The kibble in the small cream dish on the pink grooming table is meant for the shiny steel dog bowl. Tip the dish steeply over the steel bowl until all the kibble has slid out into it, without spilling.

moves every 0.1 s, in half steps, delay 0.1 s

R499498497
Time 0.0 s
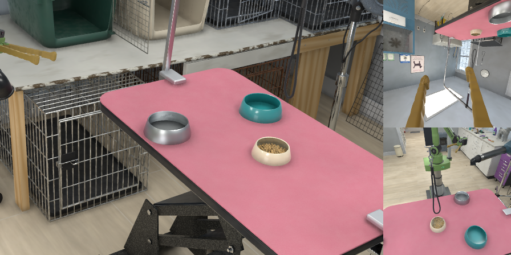C528 R414675663596506473524528593096e348581580

R511504500502500501500
R533512502504502501500
R554518503510506502500
R568524506518510503500
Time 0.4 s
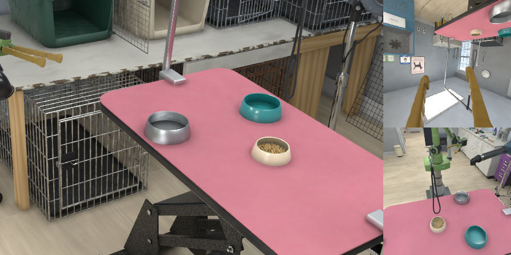C528 R422677664595508471526525593096e348581584

R575526505526514505500
R575528505529516507500
R576526503531518508500
R575526505531516508500
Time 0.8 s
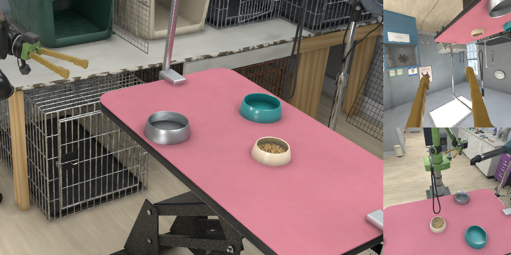C528 R439684665591520462537506593096e350581592

R575526505534516506500
R576526503534518506500
R577526506531518508500
R577526506533518508500
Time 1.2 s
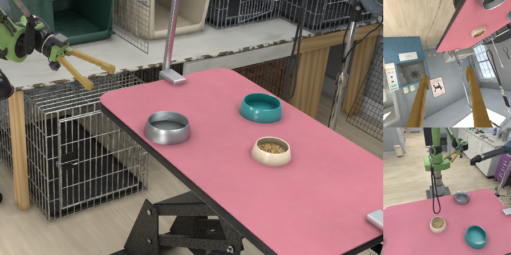C528 R457690667583534457550487586096e355582598

R575526505534516506500
R577524506534516506500
R577524506532516506500
R577524506532518506500
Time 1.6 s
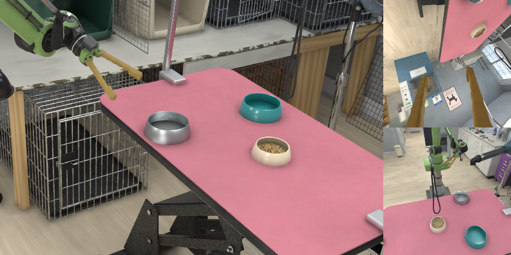C528 R474696668575549456562470573096e361583603

R577524506534518506500
R577524506534516506500
R577524506532516506500
R578524508532518506500
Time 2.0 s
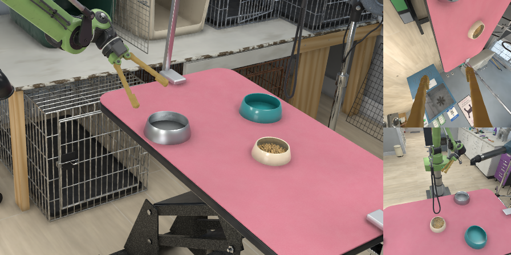C528 R492702669566564460573458554096e369585607

R576526507532518506500
R575524505532516506460
R574524507534516506460
R576522507534516506460
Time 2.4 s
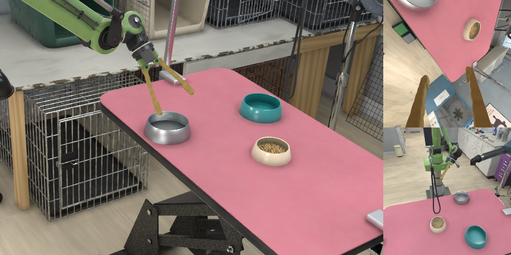C528 R510709671557576469582451531095e379588611

R576524507532516506500
R574524507532516506460
R576524509532518506460
R576524507532518506460
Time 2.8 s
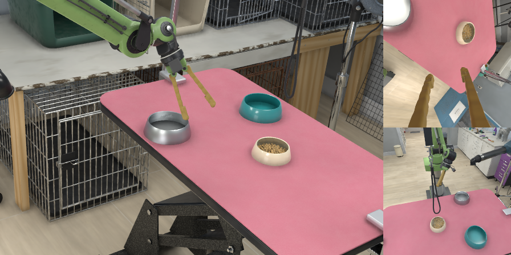C528 R527715673549585482587451507063e391592613

R576524509532516506461
R576524507532516506500
R576526507532518506500
R576526509532518506500
